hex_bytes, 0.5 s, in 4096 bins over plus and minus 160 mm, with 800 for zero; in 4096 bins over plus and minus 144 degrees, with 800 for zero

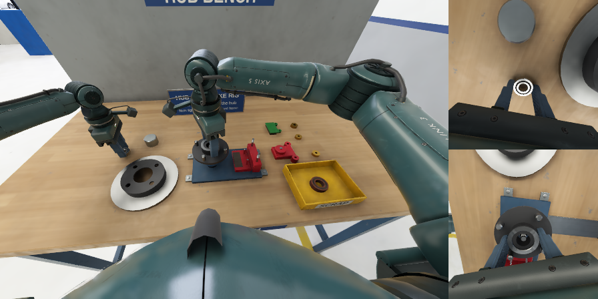R -42 312 317, 0 100 1, -42 -1 91, 54. L -368 393 377, 0 100 0, 28 0 -96, 35. Base. Head -5 46. Camera 412, 0 72 69, 100 0 0

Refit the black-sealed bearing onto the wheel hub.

7FE7FB9208017FF8C19967FD801807800800800C74800800800800800
